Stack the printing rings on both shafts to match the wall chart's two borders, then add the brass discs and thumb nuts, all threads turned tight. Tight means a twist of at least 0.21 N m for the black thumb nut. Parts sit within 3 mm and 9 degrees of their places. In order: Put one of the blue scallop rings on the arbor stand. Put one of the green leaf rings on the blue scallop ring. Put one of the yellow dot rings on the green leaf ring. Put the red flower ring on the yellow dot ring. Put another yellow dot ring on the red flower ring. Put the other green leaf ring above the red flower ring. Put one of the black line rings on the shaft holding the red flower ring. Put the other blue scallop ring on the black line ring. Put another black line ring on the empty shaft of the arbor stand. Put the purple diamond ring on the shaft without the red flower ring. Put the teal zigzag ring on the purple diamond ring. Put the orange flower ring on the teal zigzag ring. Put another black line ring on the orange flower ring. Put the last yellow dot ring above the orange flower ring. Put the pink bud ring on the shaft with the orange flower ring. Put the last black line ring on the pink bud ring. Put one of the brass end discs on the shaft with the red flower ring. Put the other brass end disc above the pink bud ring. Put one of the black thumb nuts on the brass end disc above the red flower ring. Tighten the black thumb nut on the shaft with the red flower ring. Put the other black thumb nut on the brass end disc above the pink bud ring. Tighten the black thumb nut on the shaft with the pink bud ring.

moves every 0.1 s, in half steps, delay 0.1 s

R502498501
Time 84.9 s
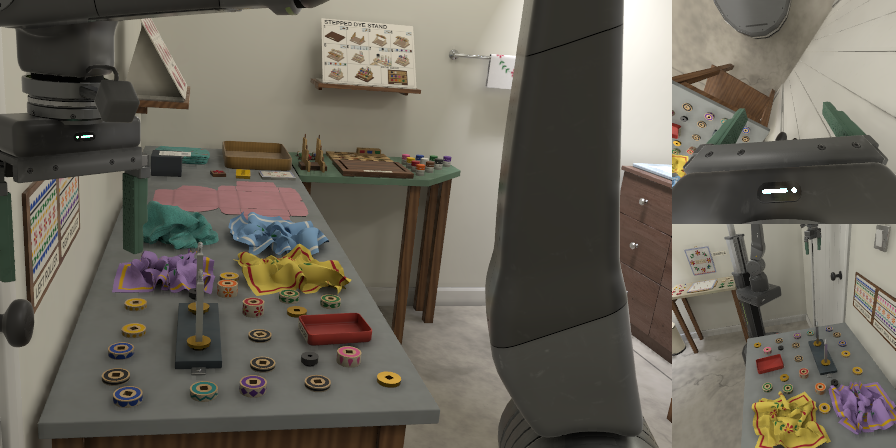C516 R449555391500600500436500424110e533471363

B500498500
B501493500
B502485500
R504500502 B503477500
B504469500
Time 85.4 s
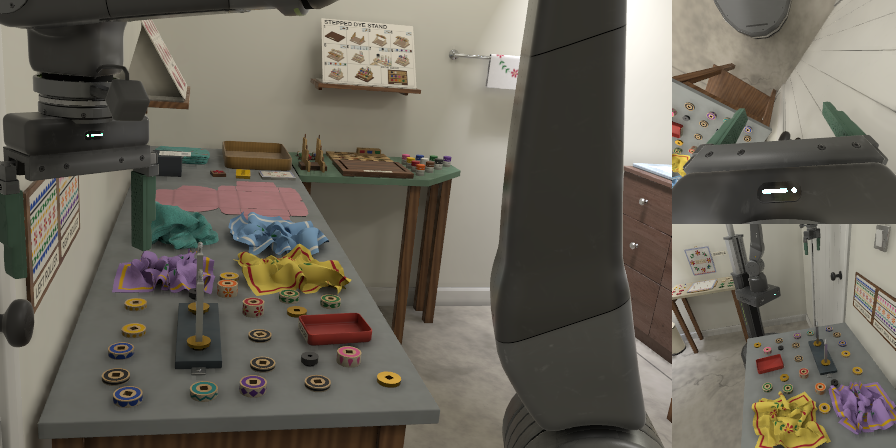C516 R451555394500600500436500424110e535471365

B505463500
B505457500
B506451500
B507446500
B508441500
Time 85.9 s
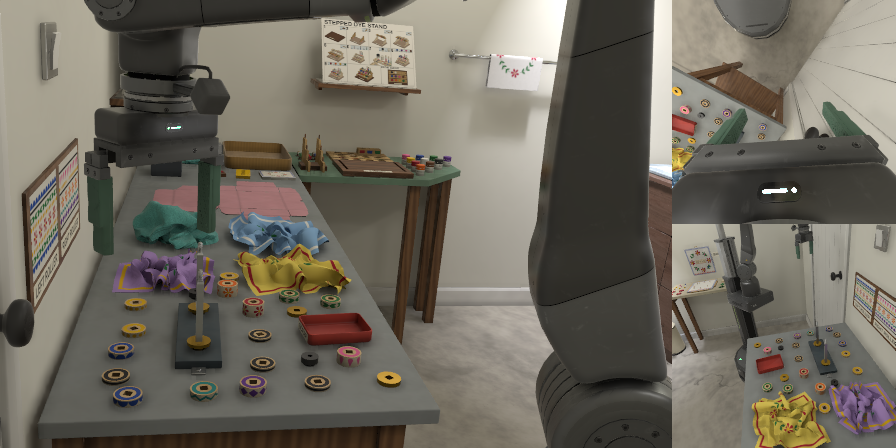C516 R464555414500600500436500424110e547471383

B508437500
B508435500
B508433500
B509431500
B509430500
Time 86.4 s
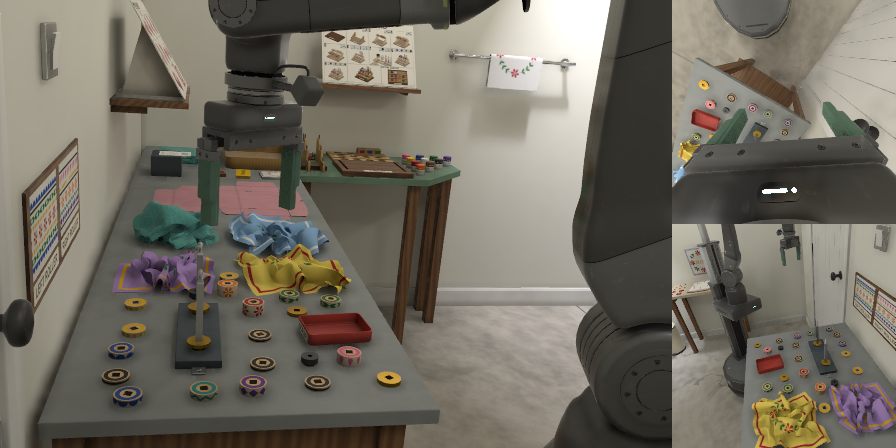C516 R483555444500600500436500424110e566471413

B509430500
B509431500
B509433500
B508436500
B507439501
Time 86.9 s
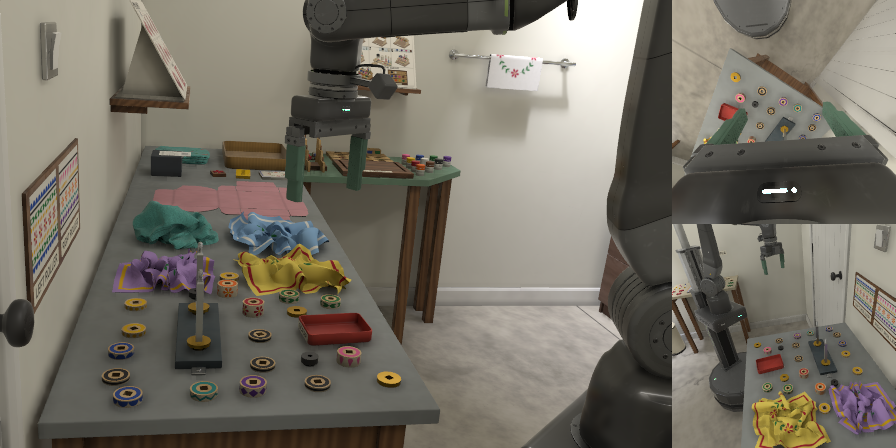C516 R504555476500600500436500424110e586471445

B507443501
B507448500
B506454499
B505460500
B504467500
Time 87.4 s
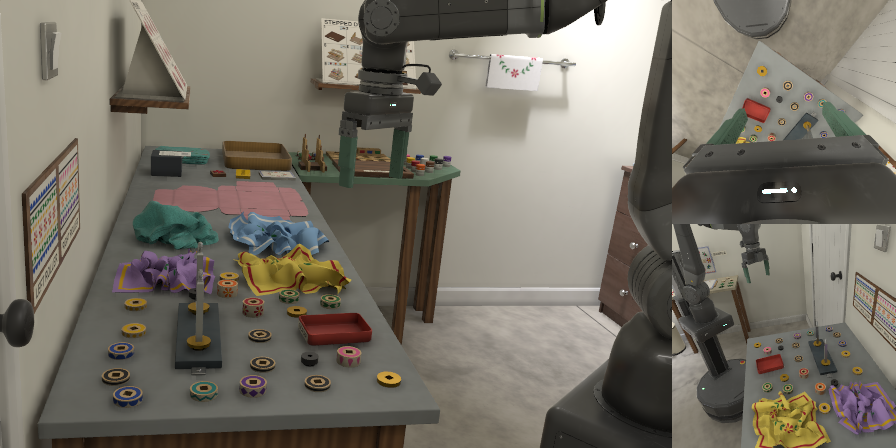C516 R520555501500600500436500424110e603471471

B503474500
B503481500
B502488500
B501494501
B503495505
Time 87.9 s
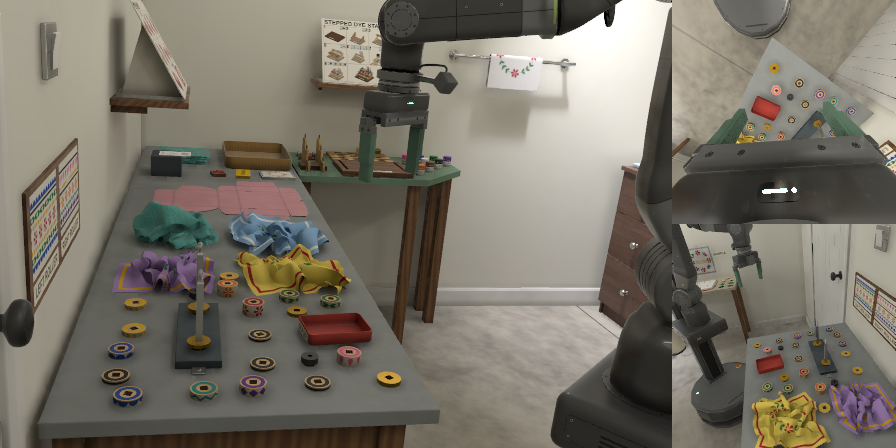C516 R526555511500600500436500424110e610471482

B508490514
B514481525
B520473535
B525467544
B530462552
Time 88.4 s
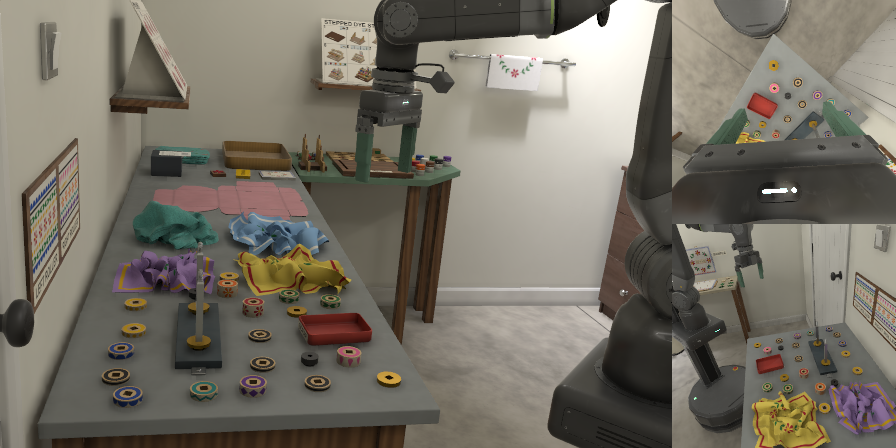C516 R524555511500600500443500418110e610471489

B534457559
B538453565
B541450569
B543449572
B543448573
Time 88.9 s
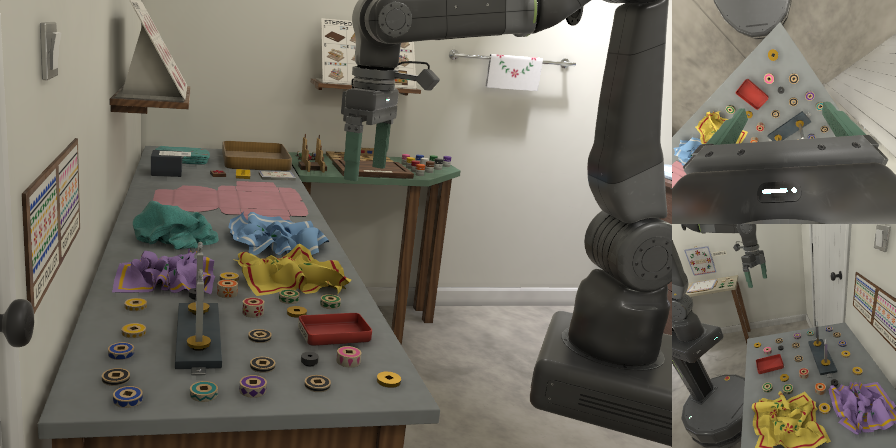C516 R516555513500600500464500407110e605471511

B543448572
B542449570
B540452568
B536455563
B533459557
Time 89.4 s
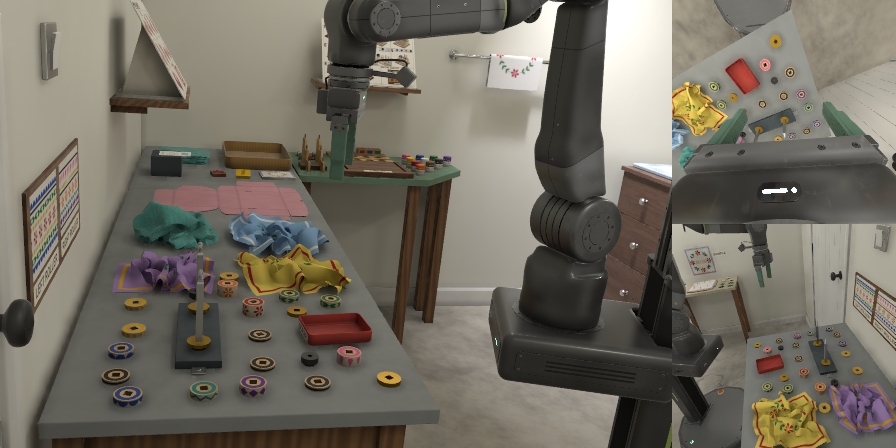C516 R506555513500600500490500400110e593471535

B528464549
B523470541
B518477532
B512484522
B506491511
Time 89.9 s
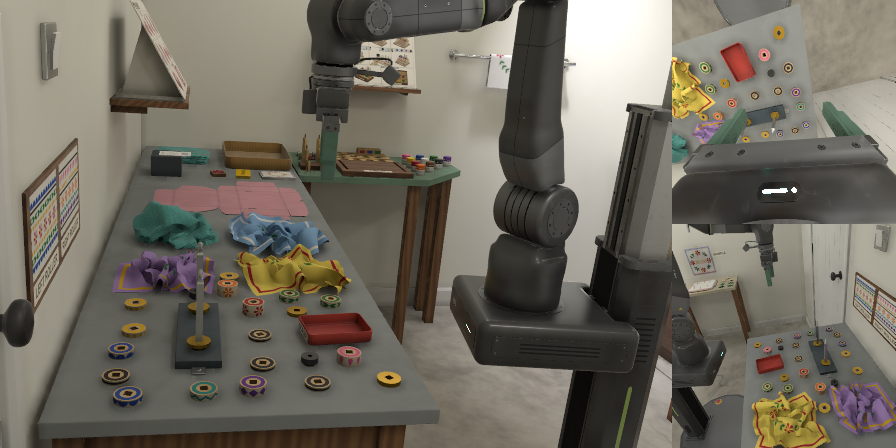C516 R501555511500600500506500400110e582471549

hold
hold
hold
hold
hold
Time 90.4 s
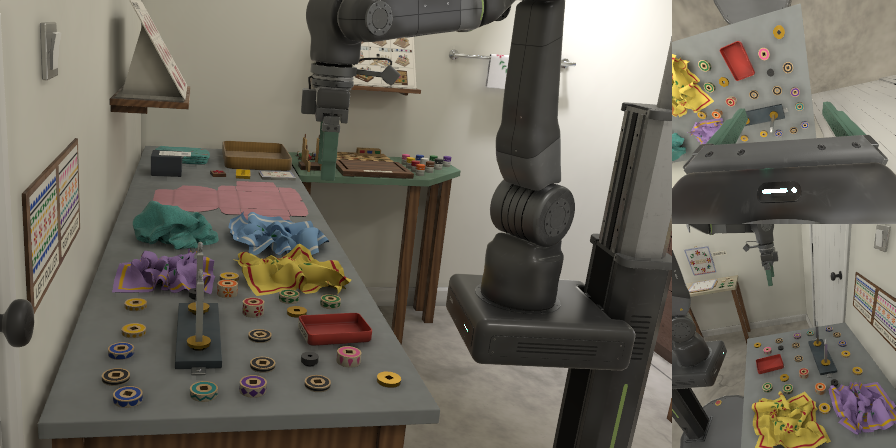C516 R501555511500600500507500400110e581471550

R487514506499490498497
R470532510501478496492
R449550512502468493500
R438562516502460493486
R435568519502454493500
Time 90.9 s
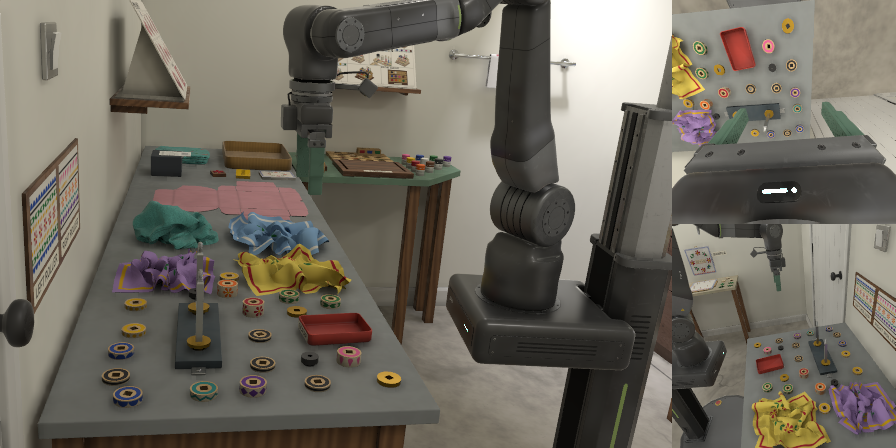C516 R493564513504600501526500403097e573473547

R433568520504452492495
R431568520504454492500
R433568520504454494496
R439562520504456494500
R447554517507462496500
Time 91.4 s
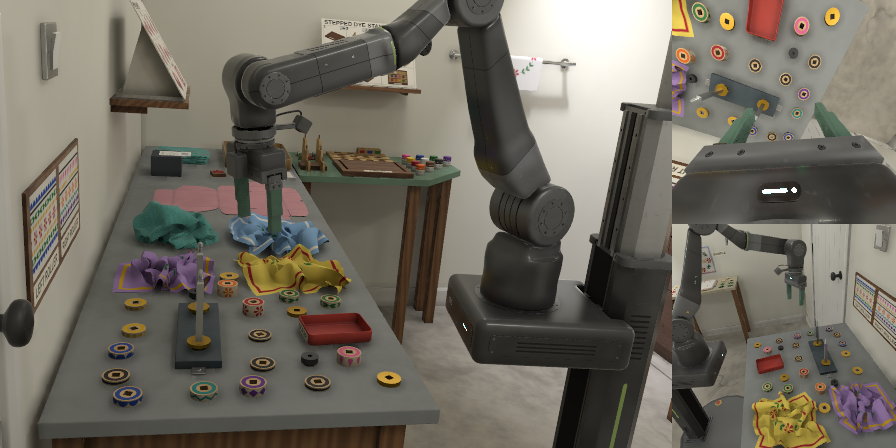C516 R474583518510599508565500424087e550484538

R460538513506474498500
R476524510502484499500
R491510505500492500500
R499502503500498500497
R503496501500500500497
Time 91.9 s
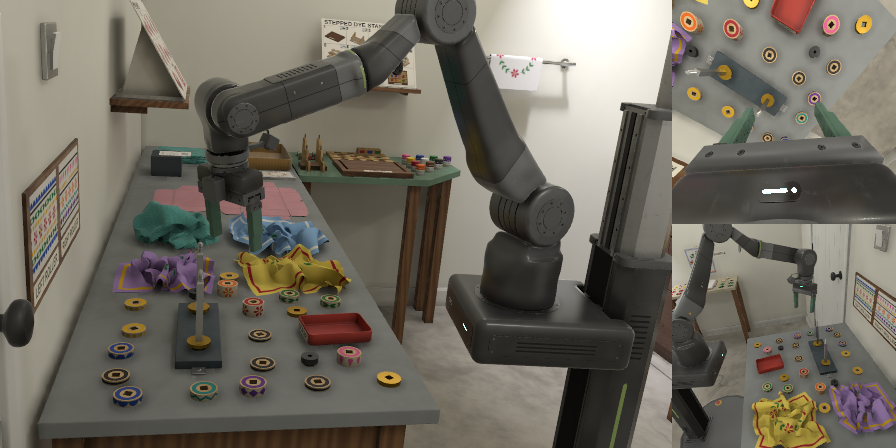C516 R465591521510599513578500437087e540491535

R503498501500500500497
R503498501
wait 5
R503496503
hold
hold
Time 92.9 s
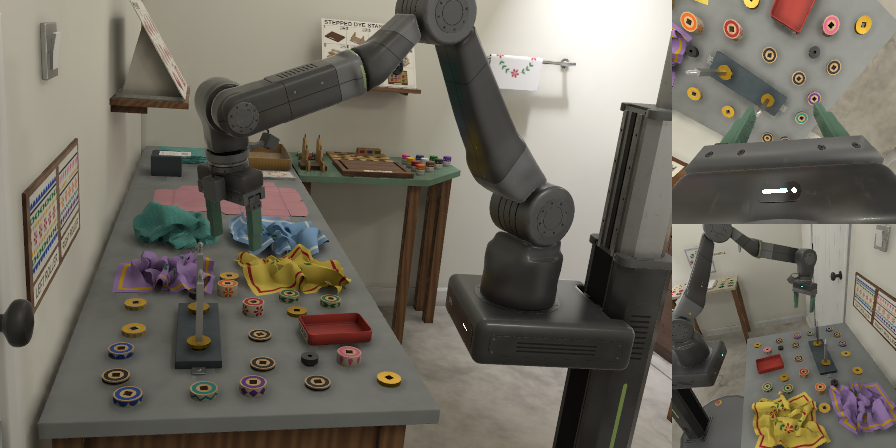C516 R466590521510599513578500437084e540491535

R503500501
hold
R502500499500498500500
R494506494504486499500
R484514482507474496495
R467534464511462494500
R455552452515452493491
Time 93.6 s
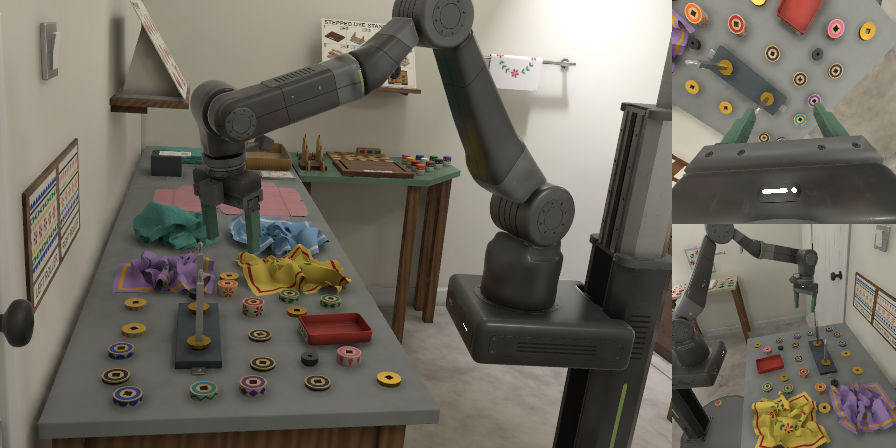C516 R464592519511598516584500446084e538494532

R449560445517446494500
R447560446520442496496
R447560446520440498500
R445560447519440500495
R442560445518440503500
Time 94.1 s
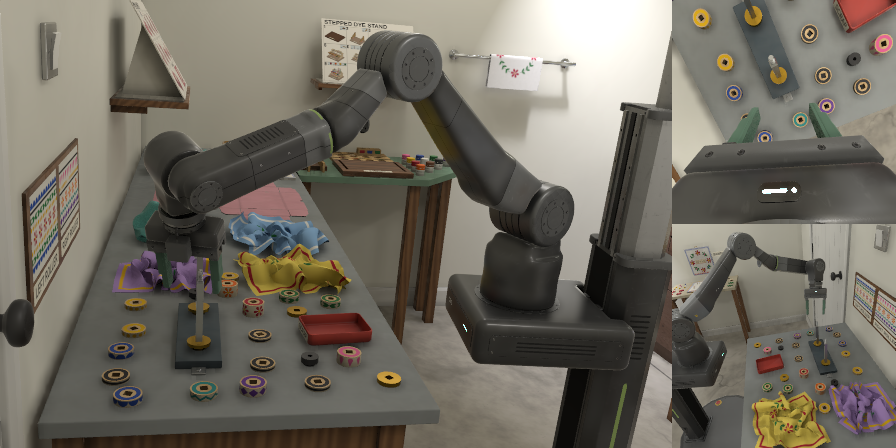C516 R450608504502593537600500494071e525515515

R442560445519440506496
R442562445520440508500
R447562448515446508500
R460556461508466506500
R475546475504486505500
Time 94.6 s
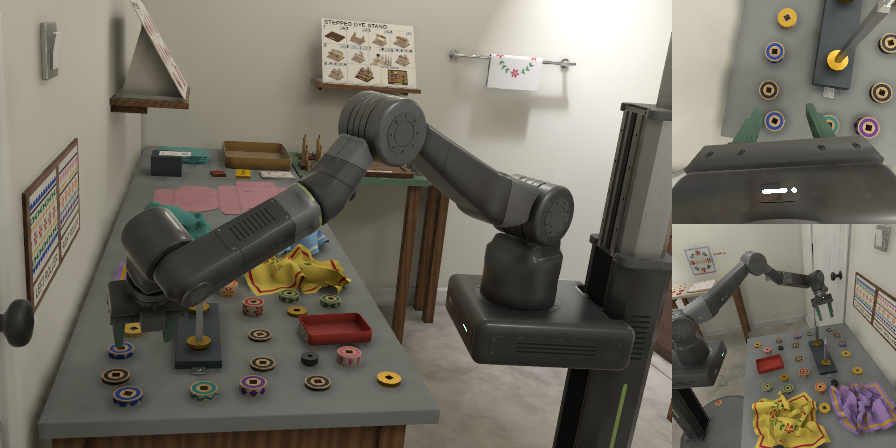C516 R434626489476585547588499547062e521537502

R488530489
R497516499
R501504504498500501500
hold
hold
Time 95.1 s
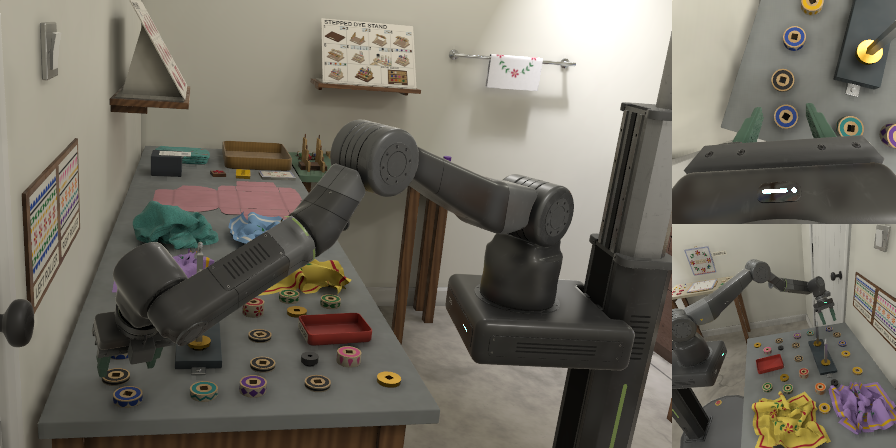C516 R430634485471584547585500553062e519545499

hold
R503514501
R503530503
R503540503
R503538503
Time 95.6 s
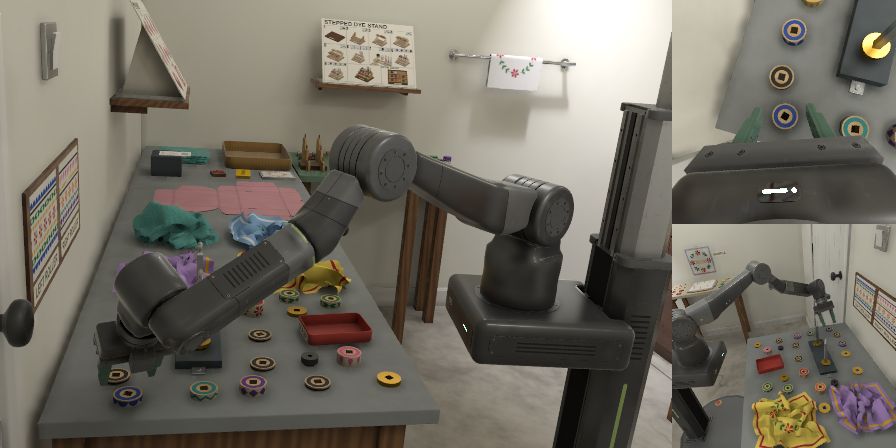C516 R430638485471584546585500553062e519547499

R503530503
R501520502
R501508502
hold
hold
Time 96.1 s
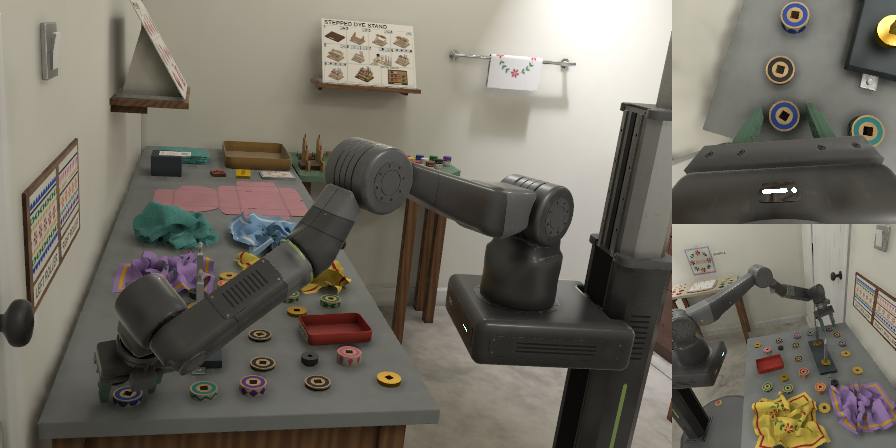C516 R431645485471584546585500553062e518552498

hold
R503498501500500500471
hold
hold
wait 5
R501474504
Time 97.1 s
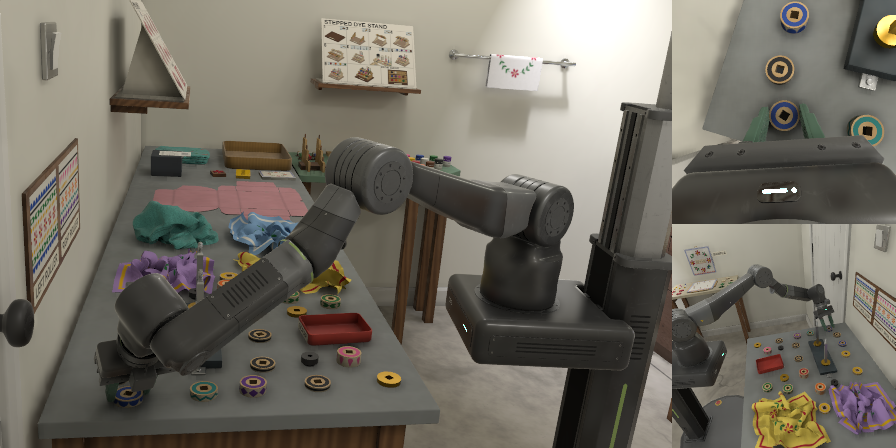C516 R431645485471584546585500553043e518552498

R505448509
R512426525498496501500
R520416542500490500500
R524410555500488500500
R528416560500488500500
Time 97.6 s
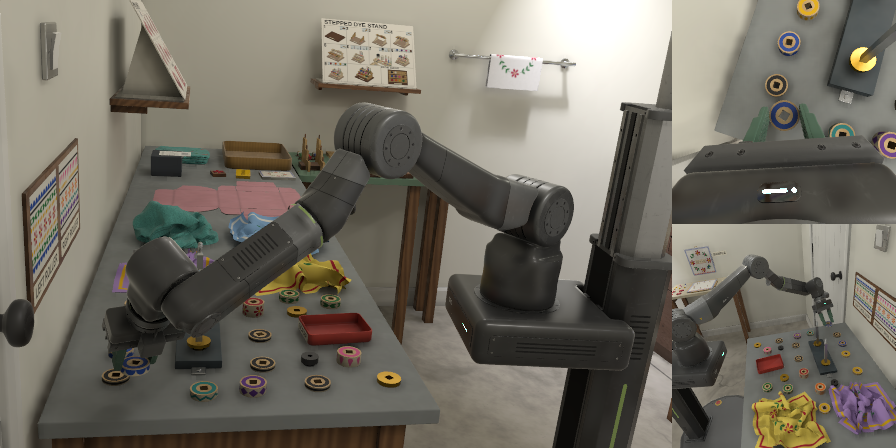C516 R433630490469584545583500556043e521536502

R531418562500488500500
R529418564500486500500
R530420566500488500500
R532424567500488500500
R534438573502486499500
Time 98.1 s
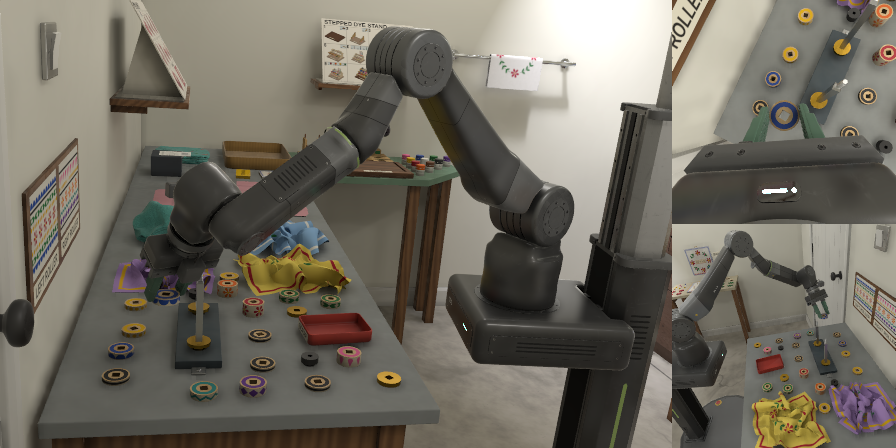C516 R440608507464584541575501566043e531508516

R538456578502486499500
R533482569500490500500
R525504551500494500500
R513512527
R505510509
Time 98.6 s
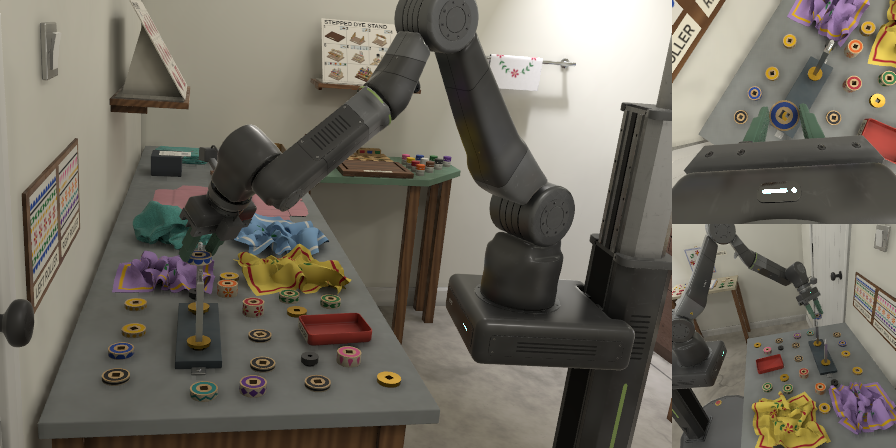C516 R449600525460584537568500573043e539494529

hold
R501500502
hold
hold
R502512499
R502526499
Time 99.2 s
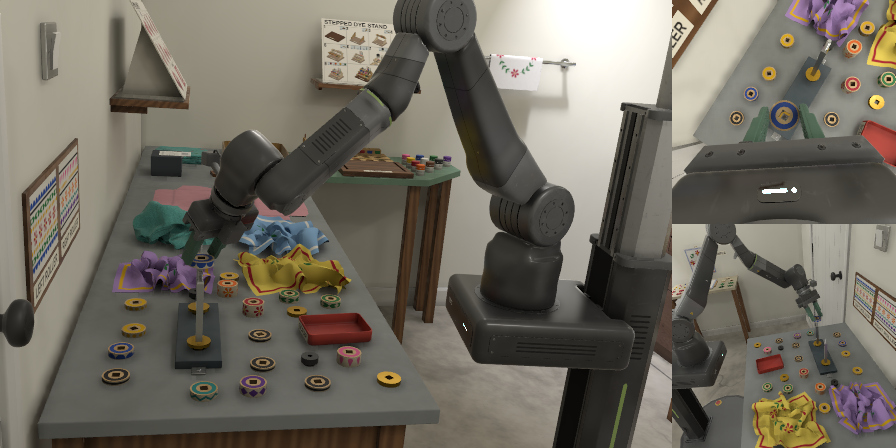C516 R449601526460584537568500573043e539494529

R500534500
R501534502
R503532501
R503536501
R503548501
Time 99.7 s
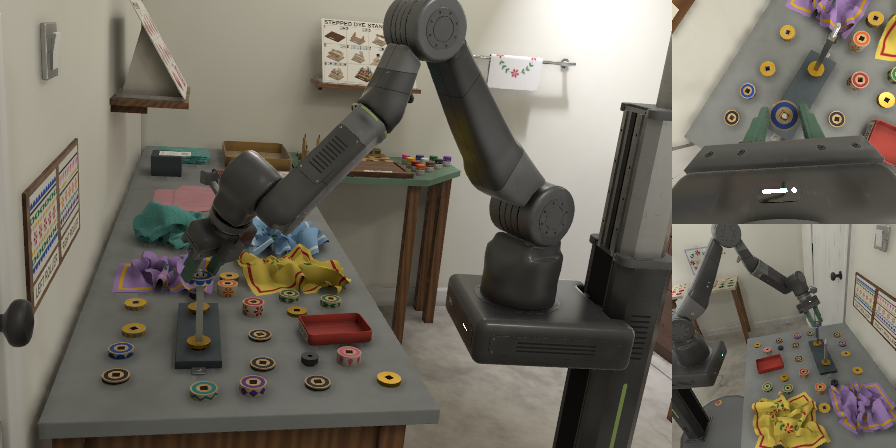C516 R449610526460584537568500573043e535498527

R503560501
R503566501
R501568502498498501500
R501566502
R503558501
